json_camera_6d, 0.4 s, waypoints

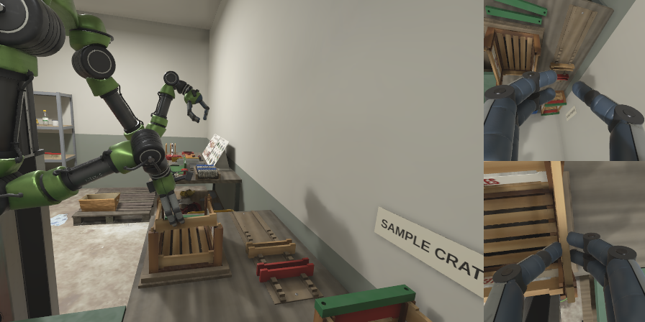R -190 172 702, 28 95 16, 24 9 -97, 2, tips 0 -9 144, 12 11 146, -12 10 146. L -199 -209 1156, 37 92 -17, 87 -28 40, 18, tips 0 18 145, 12 -17 146, -12 -17 146. Base. Camera 490, 6 -98 -18
{"right": {"position": [-0.190, 0.172, 0.702], "rotation": [0.929, -0.313, 0.199, 0.238, 0.092, -0.967], "gripper": 0.002, "thumb": [0.000, -0.009, 0.144], "index": [0.012, 0.011, 0.146], "middle": [-0.012, 0.010, 0.146]}, "left": {"position": [-0.199, -0.209, 1.156], "rotation": [-0.325, 0.295, 0.899, 0.872, -0.275, 0.405], "gripper": 0.018, "thumb": [0.000, 0.018, 0.145], "index": [0.012, -0.017, 0.146], "middle": [-0.012, -0.017, 0.146]}, "base": [0.000, 0.000, 0.000]}

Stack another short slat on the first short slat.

{"right": {"position": [-0.193, 0.180, 0.704], "rotation": [0.929, -0.312, 0.199, 0.237, 0.091, -0.967], "gripper": 0.000, "thumb": [0.000, 0.017, 0.128], "index": [0.012, -0.013, 0.133], "middle": [-0.012, -0.013, 0.134]}, "left": {"position": [-0.199, -0.209, 1.156], "rotation": [-0.324, 0.295, 0.899, 0.872, -0.275, 0.405], "gripper": 0.018, "thumb": [0.000, 0.018, 0.145], "index": [0.012, -0.016, 0.146], "middle": [-0.012, -0.017, 0.146]}, "base": [0.000, 0.000, 0.000]}
